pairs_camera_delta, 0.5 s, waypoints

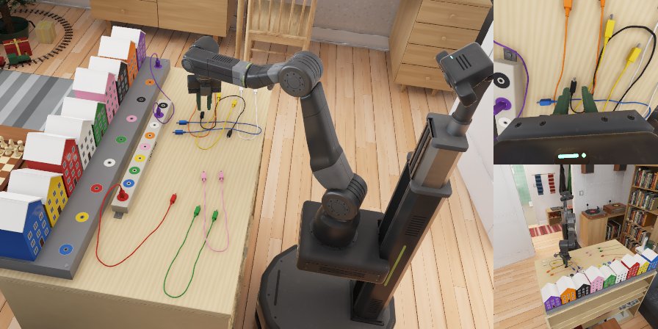R -150 -205 1694, -7 71 71, 98 -7 17, 23. Base. Camera 1962, 7 -71 -70

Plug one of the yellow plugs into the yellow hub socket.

position x=+29 y=-28 z=-11 rotation rx=+8.2 ry=-30.4 rz=-36.1 grip=+1 | base forward=+0 left=+0 turn_left=+0.0
